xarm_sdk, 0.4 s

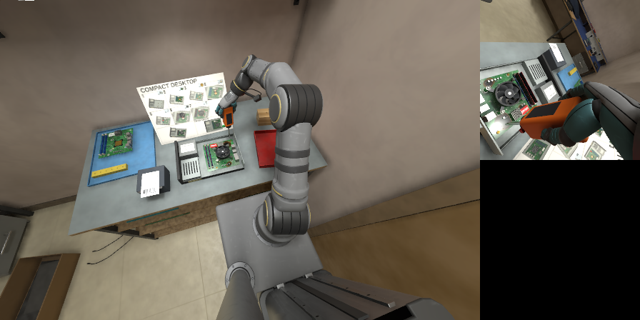R 531 49 237, 21 1 -98, -18 98 -3, 36, tips 14 14 104, 18 62 105, 3 62 105. Base. Camera 5 140 744, 48 -14 -86, -28 -96 0
arm.set_servo_cartesian([531.2, 48.5, 236.6, -178.4, 11.9, -169.6])
arm.set_gripper_position(381)
arm.move_thumb(14.0, 13.6, 104.5)
arm.move_index(18.4, 62.3, 104.9)
arm.move_middle(3.5, 62.4, 105.1)
base.move(0.0, 0.0, 0.0)

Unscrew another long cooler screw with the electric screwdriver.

arm.set_servo_cartesian([546.5, 40.1, 201.2, -178.4, 12.0, -169.7])
arm.set_gripper_position(221)
arm.move_thumb(16.1, 42.0, 96.4)
arm.move_index(17.7, 45.7, 101.0)
arm.move_middle(3.7, 53.8, 103.0)
base.move(0.2, -0.1, 0.0)
